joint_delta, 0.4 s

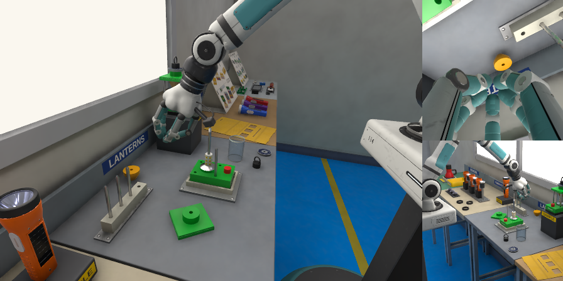R joints 1 29 104 0 22 -5, 698 -6 164, 43 0 -90, 90 7 43, 14, tips 0 -15 146, 14 -4 147, 9 12 147, -9 12 147, -14 -4 147. Torso joints 657. Camera 492 548 428, 13 -89 -43, -98 -17 5

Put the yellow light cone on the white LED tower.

R497649320503528564501t500500500i501501500m500500500r500500500l499500500
